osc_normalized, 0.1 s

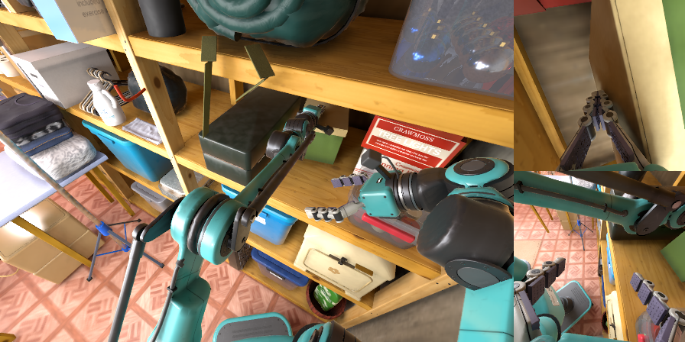R 313 -193 232, 50 55 -67, 66 -74 -11, 116. L 756 -355 197, 77 -61 -20, -15 12 -98, 0. Camera 46 -9 620, 68 -8 -72, -12 -99 0

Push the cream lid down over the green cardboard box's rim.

[0.000, 0.000, 0.000, 0.000, 0.000, 0.000, -1.00, 0.000, 0.001, 0.024, 0.000, 0.000, 0.000, 1.00]
